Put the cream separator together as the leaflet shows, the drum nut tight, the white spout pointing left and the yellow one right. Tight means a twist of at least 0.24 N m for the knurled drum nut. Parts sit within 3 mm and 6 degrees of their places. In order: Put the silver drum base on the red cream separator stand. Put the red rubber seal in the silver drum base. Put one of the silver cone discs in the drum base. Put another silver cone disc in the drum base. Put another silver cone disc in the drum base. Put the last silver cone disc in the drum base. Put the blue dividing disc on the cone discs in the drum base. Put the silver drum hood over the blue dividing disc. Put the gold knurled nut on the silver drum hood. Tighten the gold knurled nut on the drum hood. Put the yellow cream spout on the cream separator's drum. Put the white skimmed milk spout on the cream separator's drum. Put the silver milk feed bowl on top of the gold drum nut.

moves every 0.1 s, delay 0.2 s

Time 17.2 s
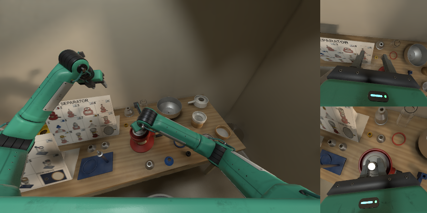C546 R467647349464585539574500568021e569633298 L417597380493587549599500514056e368597294

R500504498499485500500
R500504498499488499500
R500504498500491499500
R501503498500492499500
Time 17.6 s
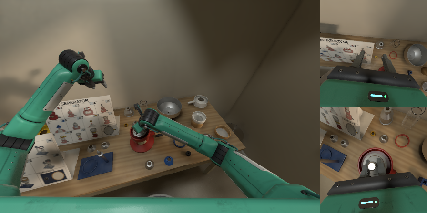C546 R467648349458584533563501578021e572631300 L417597380493587549599500514056e368597294

R501502498500493500500
R501502498500493500500
R501502498500490499500
R500502497499485499500
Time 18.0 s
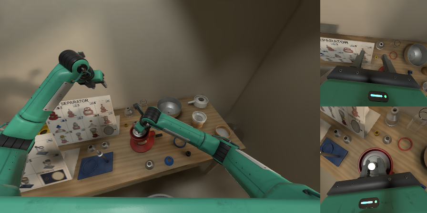C546 R467648349455584529555500584021e574629301 L417597380493587549599500514056e368597294

R500502497499481499500
R500502497500480500500
R501502496500480500500
R501502496500481499500
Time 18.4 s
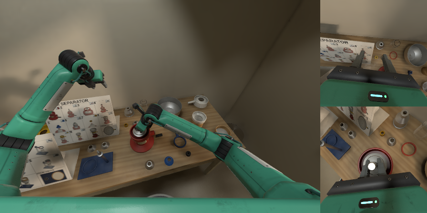C546 R466648348450585518534500594021e577625304 L417597380493587549599500514056e368597294

R501501497500484499500
R501501497500488499500
R501501497500492500500
R501502497500493500500
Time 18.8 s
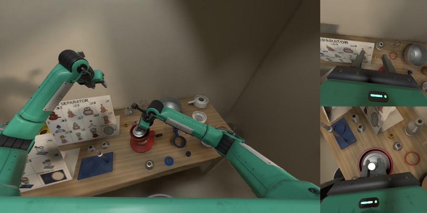C546 R466648347447585505509500600021e577622307 L417597380493587549599500514056e368597294

R501501498500493500500
R501501498500493499500
R501501497500491499500
R501499497500486500500
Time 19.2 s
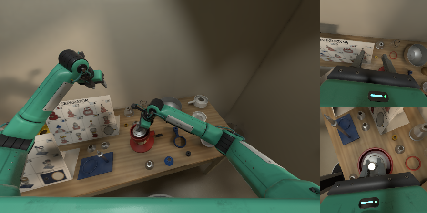C546 R466649347447585500499500600021e577621308 L417597380493587549599500514056e368597294

R502499497500482500500
R502501496500481500500
R502501497500485500500
R501501497
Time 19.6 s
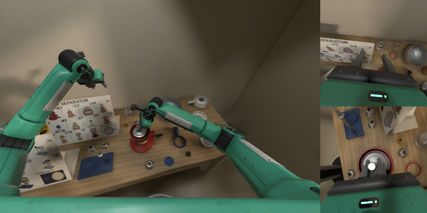C546 R466649346449585488477500597022e575618310 L417597380493587549599500514056e368597294

hold
R501501498500498500500
hold
hold
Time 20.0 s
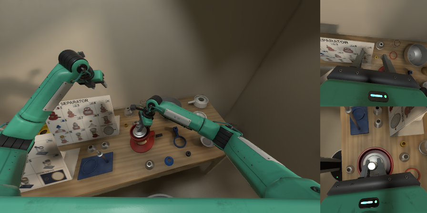C546 R466649346450585484469499595021e575617311 L417597380493587549599500514056e368597294

R500502497499503500500
R500504497499506500500
R500505497
R500502496499502500500
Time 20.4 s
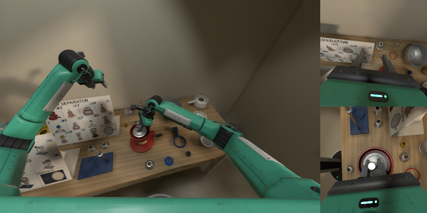C546 R466650346450585485471499596021e575618311 L417597380493587549599500514056e368597294

R500501496
R500502496
hold
hold
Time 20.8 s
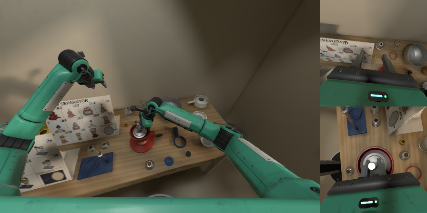C546 R466651346450585487474499597021e575618310 L417597380493587549599500514056e368597293

hold
R501498499500500500500
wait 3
R501499499500500500524
hold
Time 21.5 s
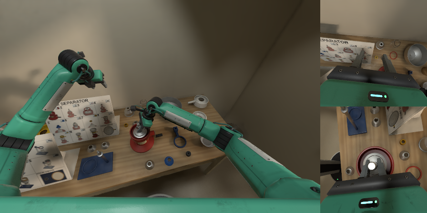C546 R466651346450585487474499597021e575618310 L417597380493587549599500514056e368597294

hold
hold
R501496499 L504503500
R500488497499501500500 L511513502
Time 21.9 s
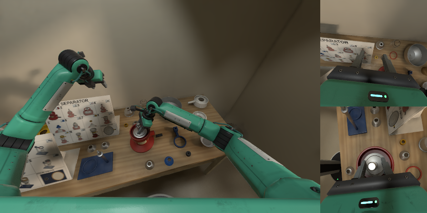C546 R466651346450585487474499597045e575618310 L417597380493587549599500514056e368597294

R500480497499503500500 L519524504500502500500
R501473499500508500500 L526533506500506500500
R503467501500513500500 L531538508500511500500
R506462502500517500500 L533540509499513500500
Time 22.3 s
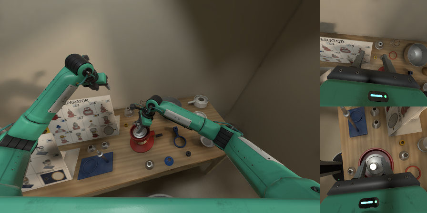C546 R466646346449585488477500597045e576616312 L422605382495587549599500511056e371601294

R509461502500519500500 L535541510499514500500
R513462501500519499500 L536540510500514501500
R518463502500519499500e509491504 L537541510500515501540
R524467503500518500500 L536541510500515500540
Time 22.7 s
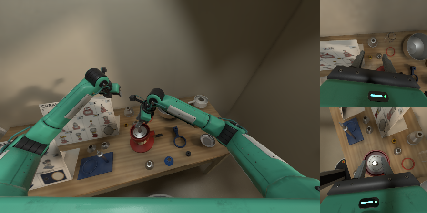C546 R469630347448585501503500600045e580611314 L436623386504588548600500492056e377608295

R529471504500518500468 L535541510499514500540
R535478505500519499500 L534542510499514500540
R538485507500519499500 L533543510500515500540
R540491510500519500500 L532544509500515500540
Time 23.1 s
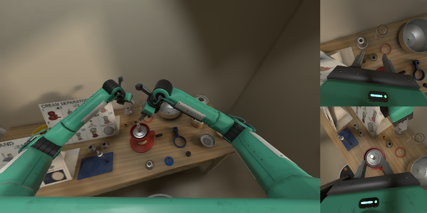C546 R479616348451586515530500595035e588608314 L451641391513588545596500471056e386614298

R540496512500519500500 L531543508500514500527
R540501515500518499500 L529543508500514500500
R539503518500518499500 L526542507500513501500
R537505520499519499500 L522538506500510501500
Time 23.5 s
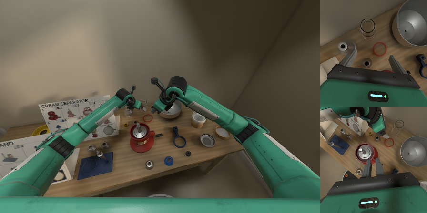C546 R496613353457586528556500583013e599608310 L465661395523589540587500451104e396619301

R535508521499519499500e514504490 L517532505500506500500
R534510523500519499500e512505490 L511525503500503500500
R533511523500519499500e511504491 L507516501
R534513522500519499500 L503507500
